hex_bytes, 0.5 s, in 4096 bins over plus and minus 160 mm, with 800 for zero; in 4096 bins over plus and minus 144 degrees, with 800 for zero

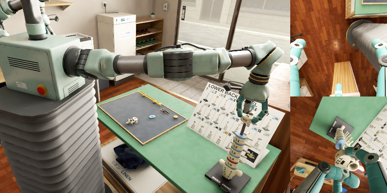R 388 427 618, 3 100 2, 71 -3 70, 39, tips 0 29 102, 24 11 149, -25 11 149. L -578 324 1207, 0 100 0, 94 0 -34, 142, tips 0 82 147, 71 -41 147, -71 -41 147. Base. Camera 778, 2 49 87, 100 -3 0

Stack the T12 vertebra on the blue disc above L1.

8027DD904708801802D4C8008008008008008008008008007FC7FF7FF800800800000800800800800800800800800800800800800
